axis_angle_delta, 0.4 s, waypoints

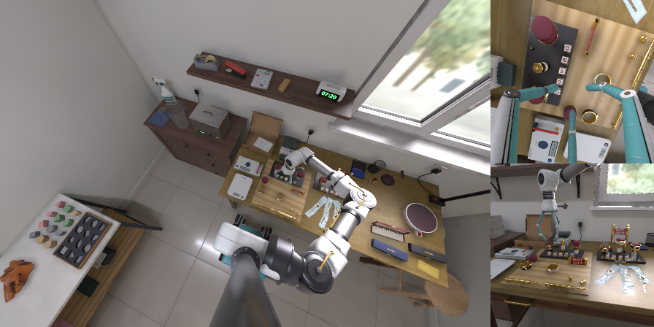R 516 -76 147, 1 0 -100, -97 25 -1, 65, tips 0 -39 199, 34 19 199, -33 19 199. Base. Camera 34 15 1260, 39 17 -91, 38 -92 0

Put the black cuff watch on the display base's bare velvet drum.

position: -8.1 9.7 -6.9; rotation: -0.01 0.02 1.00 29.3; gripper: 6.5; thumb: 0.0 0.0 0.0; index: 0.0 0.0 0.0; middle: 0.0 0.0 0.0
